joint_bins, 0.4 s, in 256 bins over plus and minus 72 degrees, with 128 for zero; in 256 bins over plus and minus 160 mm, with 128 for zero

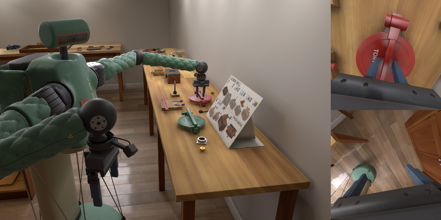R joints -59 83 80 120 97 -110 24, 495 -627 246, 0 0 -100, 0 -100 0, 110. L joints 86 82 -90 96 89 -86 -61, 678 694 44, -1 1 -100, 96 27 0, 36. Torso joints 614. Base. Camera 760 -1178 717, -17 91 -39, 98 17 -1

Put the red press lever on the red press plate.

128 128 128 128 128 128 128 255 128 128 129 128 128 127 128 83 128 128 128 128
